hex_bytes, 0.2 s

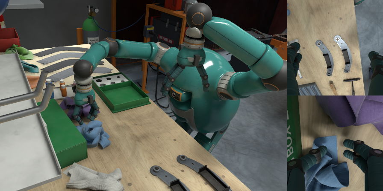R -199 621 823, -1 100 -1, 67 1 75, 31, tips 0 -24 145, 12 24 146, -12 24 146. L 167 373 693, 0 100 0, 97 0 22, 126, tips 0 75 145, 12 -74 147, -12 -74 147. Base. Camera 654, 4 51 86, 100 -7 0

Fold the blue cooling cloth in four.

80E80B844800800800C8F80081D8018007E47FF8007E47FF800800800800800800000800800800800800800800800800800800800
